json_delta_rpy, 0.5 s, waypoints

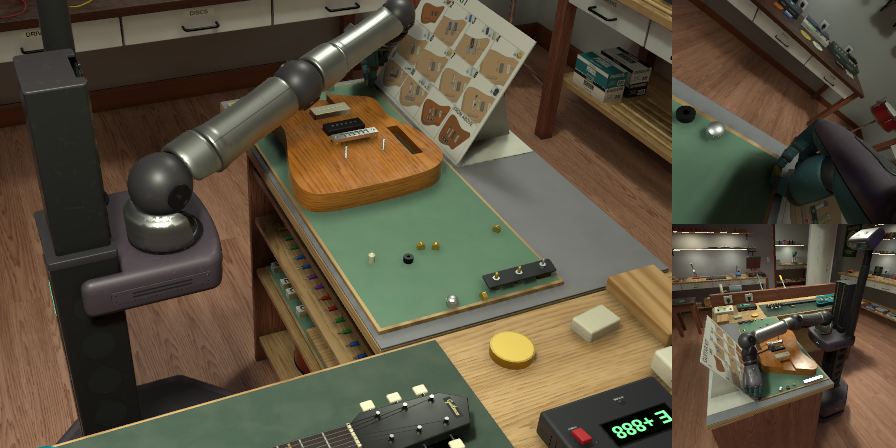R 673 421 884, 0 1 -100, 8 100 1, 3, tips 15 32 125, 16 58 126, 6 43 69, -10 40 61, -21 40 55. Base. Camera -184 -1321 1831, 33 74 -58, 92 -39 2

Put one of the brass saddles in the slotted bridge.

{"arm": {"position": {"x": -42.1, "y": -86.3, "z": 46.0}, "rotation": {"roll": 2.2, "pitch": 2.1, "yaw": 1.0}, "grip": 0.00, "thumb": {"thumb_x": 1.6, "thumb_y": 5.6, "thumb_z": -1.2}, "index": {"index_x": 0.1, "index_y": -3.7, "index_z": -1.1}, "middle": {"middle_x": -0.1, "middle_y": -0.2, "middle_z": -0.1}, "ring": {"ring_x": -0.1, "ring_y": -0.1, "ring_z": -0.1}, "little": {"little_x": 0.1, "little_y": 0.7, "little_z": -0.6}}, "base": {"forward": -0.1, "left": 0.0, "turn_left": 0.0}}
